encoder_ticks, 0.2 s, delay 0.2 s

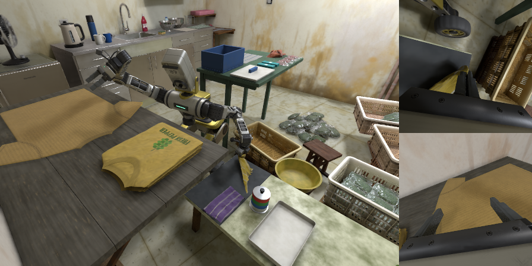R joints 130 33 -77 87 60 -106 -119, 515 -226 640, 81 -35 -46, -39 -92 1, 110. L joints -66 -2 58 137 49 -110 43, -65 371 51, -32 -22 -92, -94 19 28, 3. Torso joints 6. Base. Camera 1018 773 1003, -68 -47 -56, -56 83 -2
3530,2422,1166,3033,2732,838,689,110,1296,2025,2709,3604,2605,797,2539,3,6,0,0,2048

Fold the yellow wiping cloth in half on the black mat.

3531,2422,1167,3032,2732,838,688,110,1289,2007,2708,3606,2596,791,2518,0,6,0,0,2048
